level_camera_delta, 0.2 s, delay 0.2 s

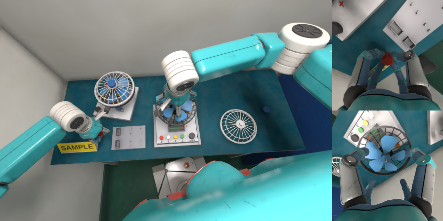R 25 492 239, 0 99 16, -11 -16 98, 99, tips 0 -57 123, 55 0 123, 0 55 123, -55 0 123. L -287 620 150, 0 100 1, 100 0 2, 18, tips 0 16 122, 16 0 121, 0 -16 121, -15 0 121. Base. Camera 694, -2 93 38, 100 2 0

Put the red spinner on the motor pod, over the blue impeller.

R538500493499503500472t500511500i481500500m500481500r519500500 L597451529500519500485t500476484i467500475m500533475r532500476 B500500500
